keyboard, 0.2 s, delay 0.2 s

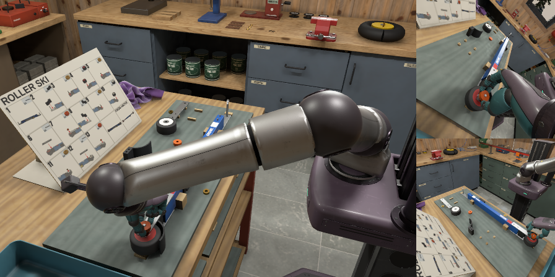R -140 586 541, -1 100 0, 25 0 97, 19, tips 7 29 123, 26 60 125, 5 66 125, -10 43 56, -22 41 51. Base. Camera 676, 0 55 83, 100 -1 0

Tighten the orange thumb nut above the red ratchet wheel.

> z16 thumb 3 0 1 index -3 2 0 middle 1 -1 0 ring 0 -1 4 little 0 -1 4
